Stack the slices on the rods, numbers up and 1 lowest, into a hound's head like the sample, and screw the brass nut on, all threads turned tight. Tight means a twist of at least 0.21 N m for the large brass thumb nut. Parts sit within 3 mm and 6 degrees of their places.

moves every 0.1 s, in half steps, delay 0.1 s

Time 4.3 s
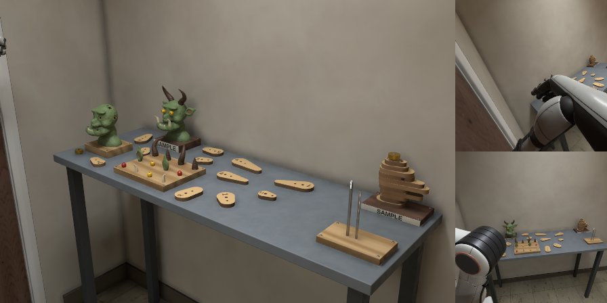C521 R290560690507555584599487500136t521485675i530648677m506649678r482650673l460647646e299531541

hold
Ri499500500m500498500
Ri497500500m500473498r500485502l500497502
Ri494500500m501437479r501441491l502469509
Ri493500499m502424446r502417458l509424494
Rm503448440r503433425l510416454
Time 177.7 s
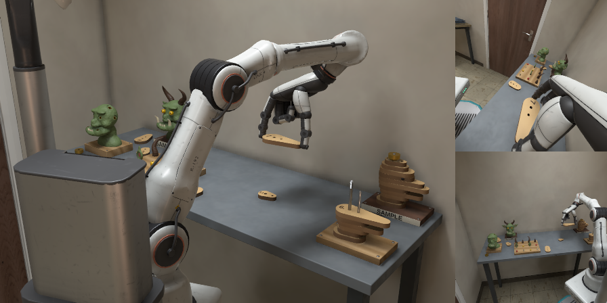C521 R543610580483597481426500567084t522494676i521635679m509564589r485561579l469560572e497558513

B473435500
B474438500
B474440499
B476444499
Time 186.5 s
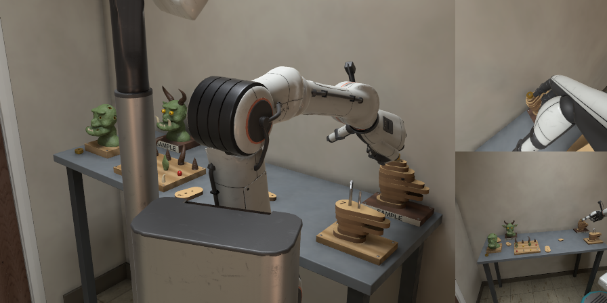C521 R589605558487559579599517504099t521484675i521648676m509562605r486557594l470555584e503549421

R495494507499516502500
R495492507501518503500
R495494507501520503500
R493494510499526502500
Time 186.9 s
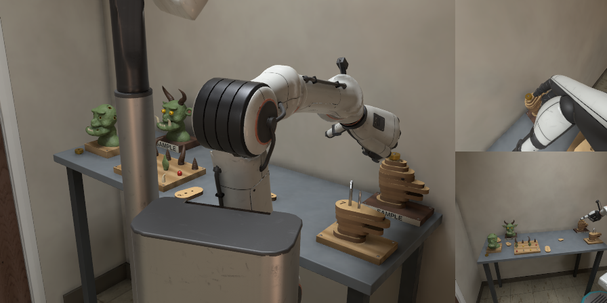C521 R588604560497559581598518490099t521484675i521648676m509562605r486557594l470555584e505549420

R491490513496532502500
R493482517492538504500
R492482522488540506500
R490480525484542509500
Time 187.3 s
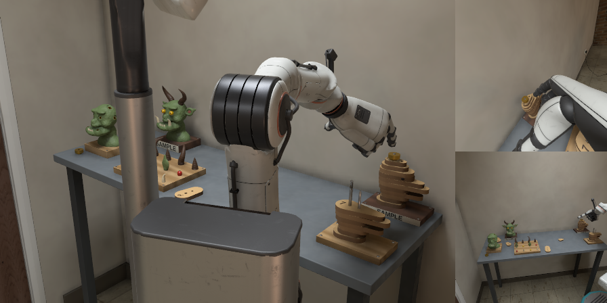C521 R588601563517564575591520463099t521484675i521648676m509562605r486557594l470555584e512547427

R492482526483542510500
R493482527483540515500
R492482529483538517500
R491478530484538520500
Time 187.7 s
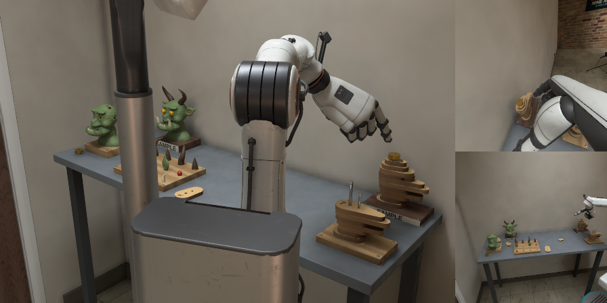C521 R587597567531574559573521435099t521484675i521648676m509562605r486557594l470555584e518547448

R493478531486538520500
R494478533489536519500
R494480533493532517500
R494482530498518510500
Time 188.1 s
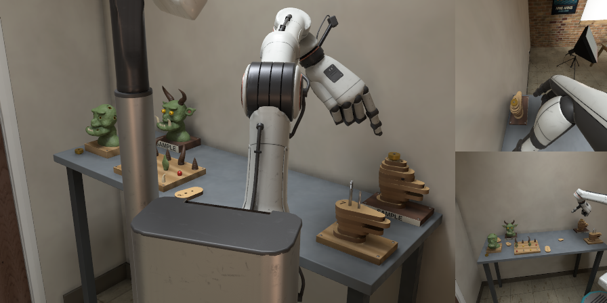C521 R585592573534583543549524416099t521484675i521648676m509562605r486557594l470555584e522554472

R496484524499506504500
R498490513
R501496503
hold
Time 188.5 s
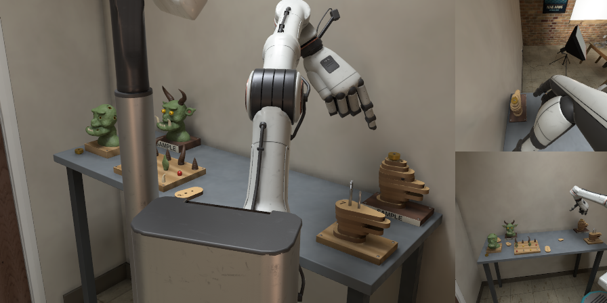C521 R584590577534584542546524414099t521484675i521648676m509562605r486557594l470555584e524557479

hold
hold
hold
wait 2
B500501500
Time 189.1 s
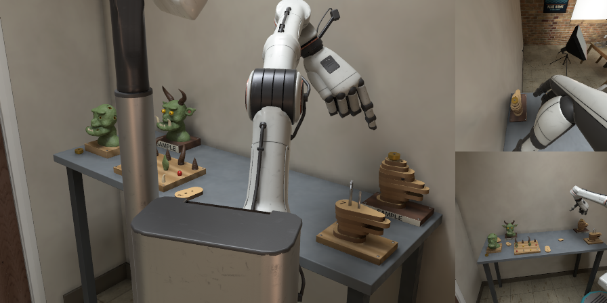C521 R584590577534584542546524415099t521484675i521648676m509562605r486557594l470555584e524557479

B501503500
B503507500
B505512500
B507517500
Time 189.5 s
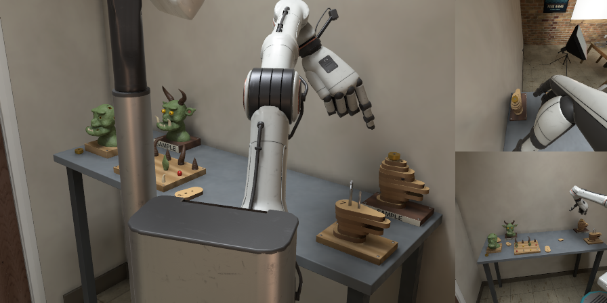C521 R583590578534584542546524415099t521484675i521648676m509562605r486557594l470555584e522556479

B509521500
B511525500
B512529500
B514533500
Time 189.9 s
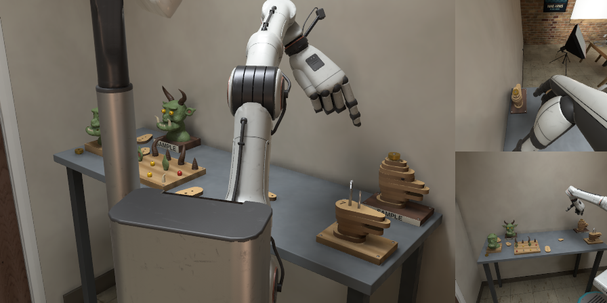C521 R574590587534584542546524415099t521484675i521648676m509562605r486557594l470555584e513556488

B516537501
B517541501
B518544500
B519547500
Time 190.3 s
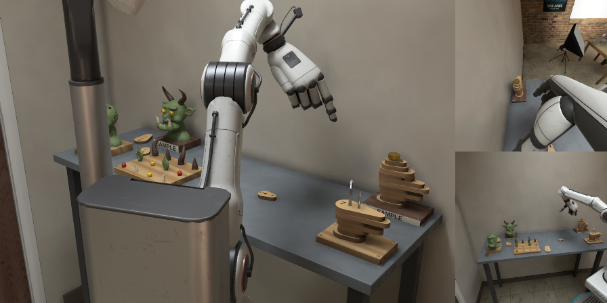C521 R559590599534584542546524415099t521484675i521648676m509562605r486557594l470555584e498556501

B521550500
B523554500
B524557500
B524559501
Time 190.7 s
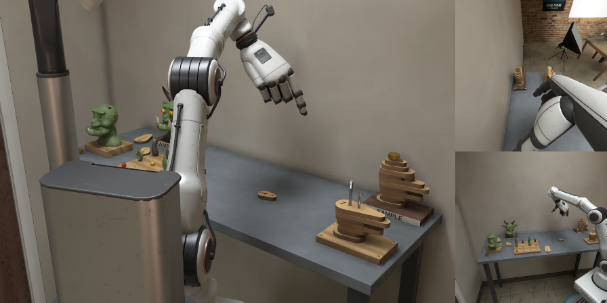C521 R540590616534584542546524415099t521484675i521648676m509562605r486557594l470555584e479556518

B525561501
B526562500
B527565500
B528567501
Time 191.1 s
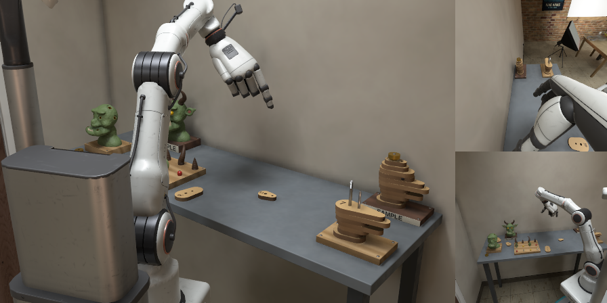C521 R521590633534584542547524415099t521484675i521648676m509562605r486557594l470555584e463556532

B528568501
B528568500
B529568500
B529568500
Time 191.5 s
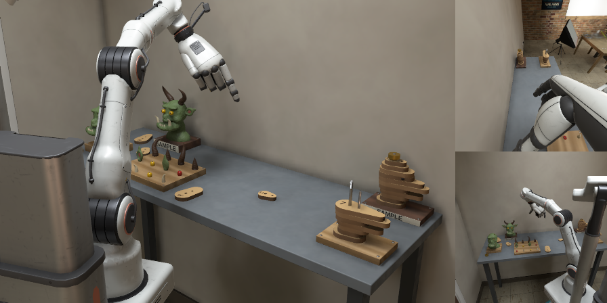C521 R496590655534584542547524415099t521484675i521648676m509562605r486557594l470555584e438556553

B529569500
B528569501
B528568501
B528567500
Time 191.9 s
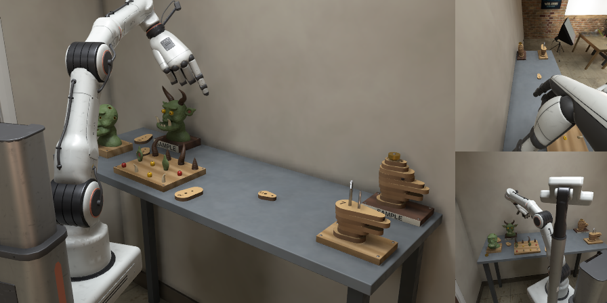C521 R468590679534584542547524415099t521484675i521648676m509562605r486557594l470555584e408556580

B528566500
B527565501
B526564501
B525561500
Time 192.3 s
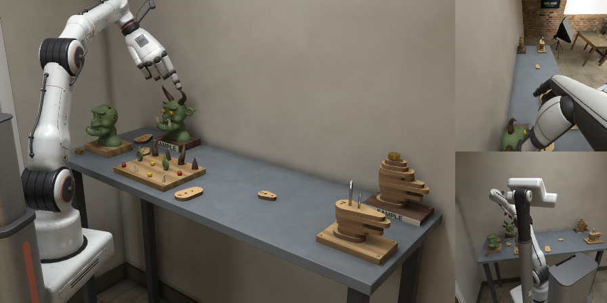C521 R445590700534584542547524415099t521484675i521648676m509562605r486557594l470555584e384556601

B524558500
B524556500
B523554500
B521550500
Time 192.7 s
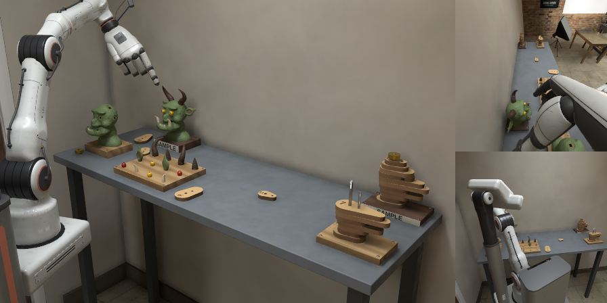C521 R424590717534584542547524415099t521484675i521648676m509562605r486557594l470555584e364556618

B520548501
B519545501
B517540500
B515536500
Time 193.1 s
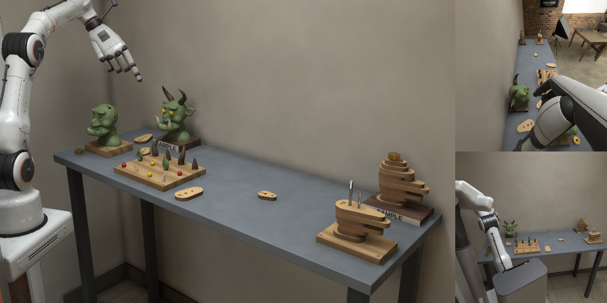C521 R408590732534584542547524415099t521484675i521648676m509562605r486557594l470555584e348556632

B513533500
B512529500
B511525500
B509521500
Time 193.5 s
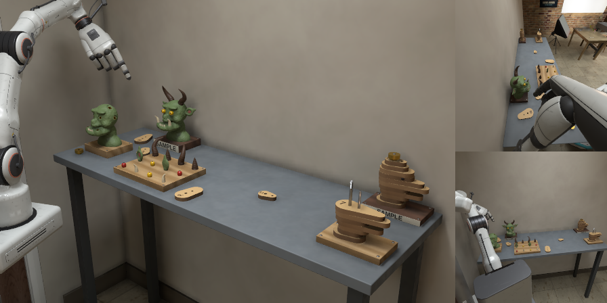C521 R397590741534584542547524415099t521484675i521648676m509562605r486557594l470555584e337556642

B506516500
B505511500
B503507500
B501504500
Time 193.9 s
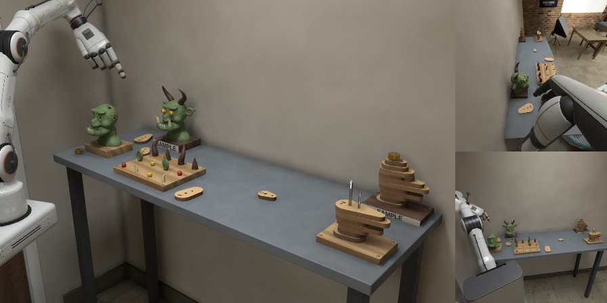C521 R393590744534584542547524415099t521484675i521648676m509562605r486557594l470555584e334556645

hold
hold
hold
hold
hold
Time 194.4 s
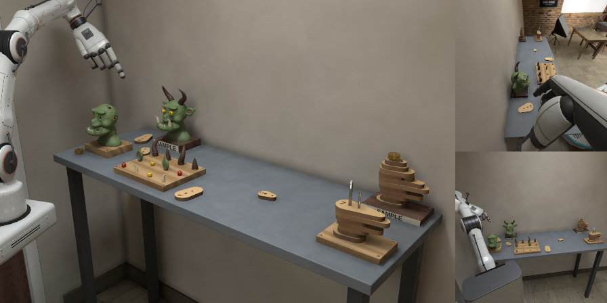C521 R393590745534584542547524415099t521484675i521648676m509562605r486557594l470555584e333557646

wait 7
R499508497503502495500
R494518498506502487500
R488528499512504479500
R486534500518506471500
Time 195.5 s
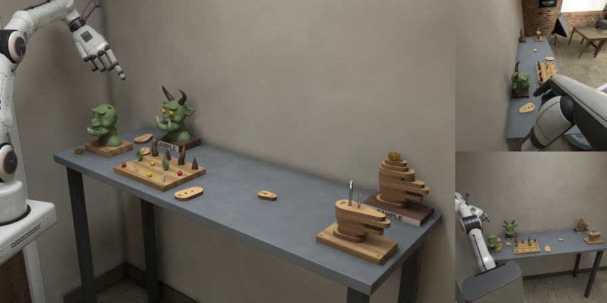C521 R393592745538582544547524415099t521484675i521648676m509562605r486557594l470555584e332555643

R486540500520508468500
R484546501519508465500
R484562501517506473500
R487580501510504485500
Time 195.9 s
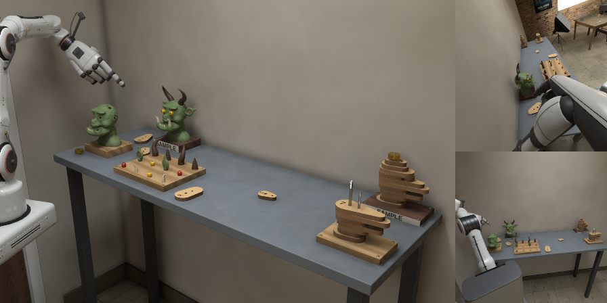C521 R391600746558563551548524416099t521484675i521648676m509562605r486557594l470555584e327552637

R494592498501500498500
R498596496492496512500
R503574495482492529500
R508548498476488542500
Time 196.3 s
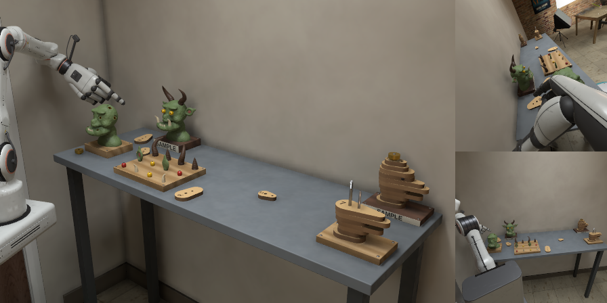C521 R389620747561560553549524416099t521484675i521648676m509562605r486557594l470555584e326553640

R513534502476488545500
R515536503479490537500
R512534504488494521500
R510528502
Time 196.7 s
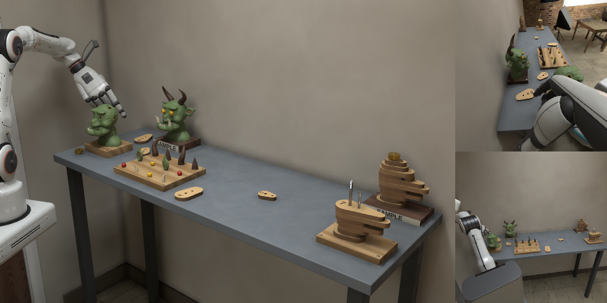C521 R390631747536582544549524416099t521484675i521648676m509562605r486557594l470555584e331556644

R504514501
hold
hold
hold
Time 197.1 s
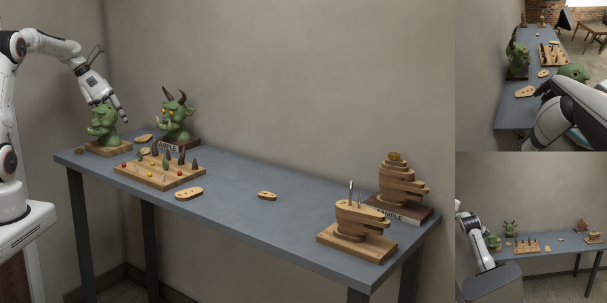C521 R391635748533584543549524416099t521484675i521648676m509562605r486557594l470555584e332557646

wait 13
R518504495
R536512493500502500500
R559526492501504503500
R566534492501506503500
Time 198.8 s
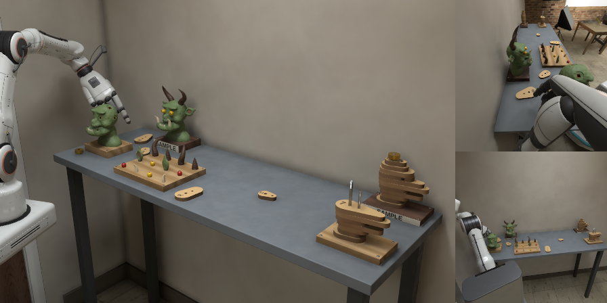C521 R396637747533584543548524416099t521484675i521648676m509562605r486557594l470555584e335558647

R559542492500506500500
R541540494
R521534495
R511526495
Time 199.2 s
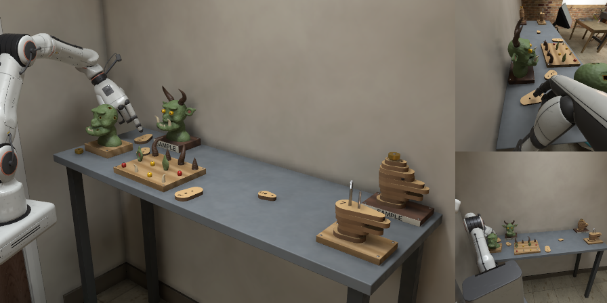C521 R408646746534584542545524414099t521484675i521648676m509562605r486557594l470555584e339560651

R504520498
R501514498
R499508497
R499506497
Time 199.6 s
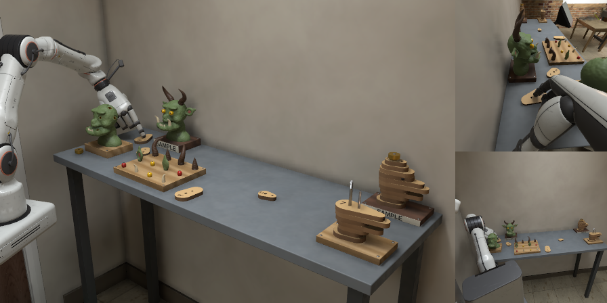C521 R409650746534584542545524414099t521484675i521648676m509562605r486557594l470555584e339561651

Ri500501500
hold
hold
hold
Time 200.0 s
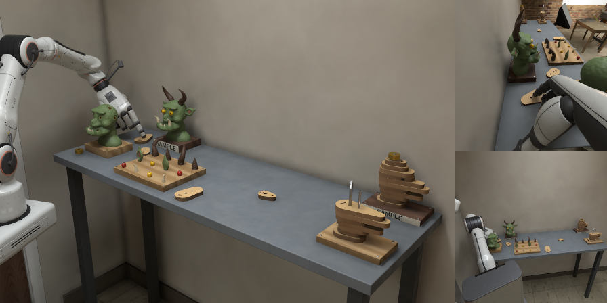C521 R409651746535584541545523414099t521484675i522647677m509562605r486557594l470555584e339561652

hold
Ri500502499
hold
Ri499503498
Ri499502499
Ri499500500
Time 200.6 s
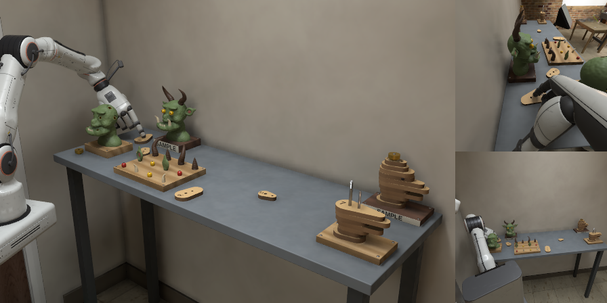C521 R409651746535584541545523414099t521484675i522648676m509562605r486557594l470555584e339561652

R498504499i499498501
R495502504i499496501
R490502510i499495501
R488500514i500493502
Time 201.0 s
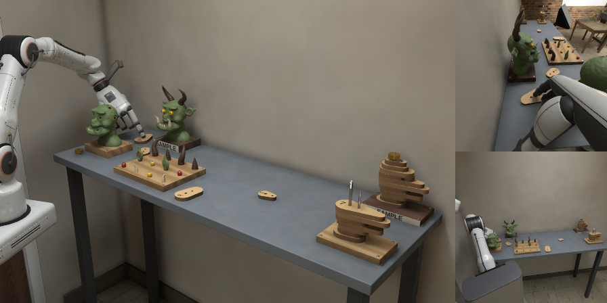C521 R408651746535584541545523414099t521484675i522648676m509562605r486557594l470555584e339561652

R487500515i500493502
R485500514i500493502
R485500514i499494502
R487500515i499495501
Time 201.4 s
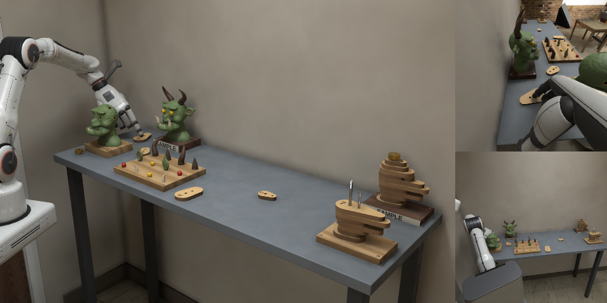C521 R405651750535584541545523414095t521484675i522640678m509562605r486557594l470555584e338563655

R487500515i499496501
R485500514
R485500514i500499500
R487500515
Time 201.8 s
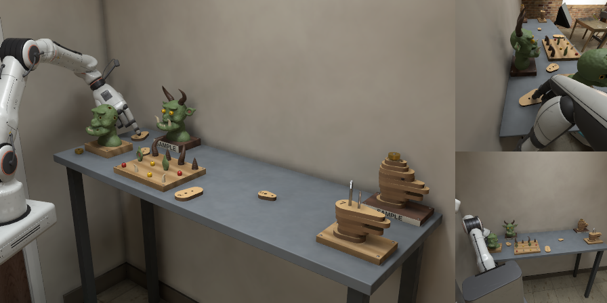C521 R403651753535584541545523414094t521484675i522638679m509562605r486557594l470555584e338564657

R487500515i500500499
R485500514i499501500
R485500514
R487500515i499499500
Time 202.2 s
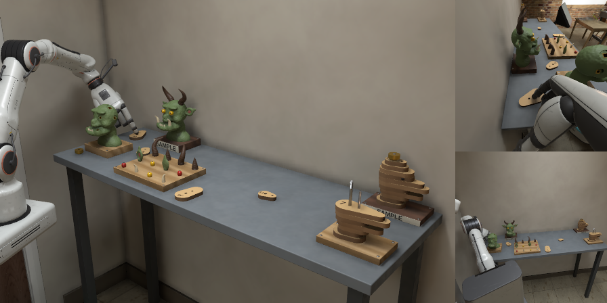C521 R400651757535584541545524414095t521484675i522639678m509562605r486557594l470555584e337566659

R487500515
R487500515
R487500515
R487500515i499497501
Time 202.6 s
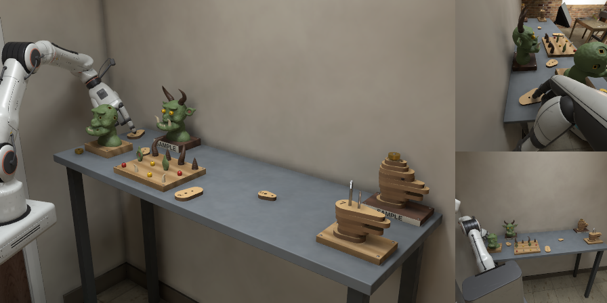C521 R397651760535584541545523414095t521484675i522640678m509562605r486557594l470555584e336568663

R485500514i500496501
R487500515
R487500515i500495501
R487500515
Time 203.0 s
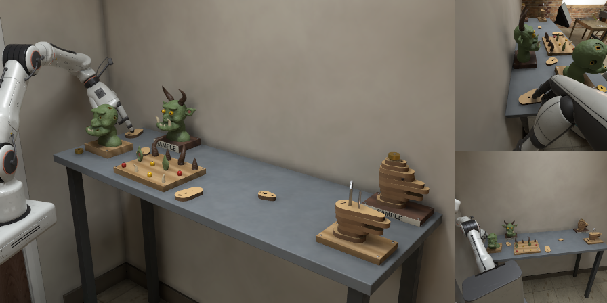C521 R394651764535584541545523414094t521484675i522639679m509562605r486557594l470555584e335571665

R489500512
R494500505i499497501
hold
hold
